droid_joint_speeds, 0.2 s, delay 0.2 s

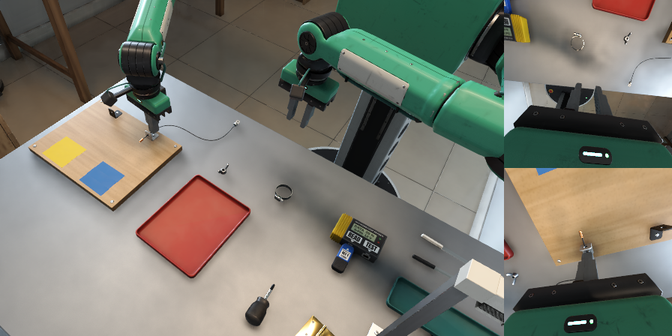R joints 76 59 -86 97 -98 83 37, 591 -366 46, 0 1 -100, 4 -100 -1, 0. L joints 100 14 -94 115 -83 82 -75, 418 -50 182, 1 -5 -100, 9 -99 6, 26. Torso joints 593. Base. Camera 964 237 750, -50 -37 -78, -66 75 7

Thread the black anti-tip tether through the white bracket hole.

[0.00, 0.00, 0.00, 0.00, 0.00, 0.00, 0.00, 1.00, 0.04, 0.12, 0.04, 0.04, 0.07, 0.09, -0.11, 0.77, 0.000, 0.000, 0.000, 0.00]
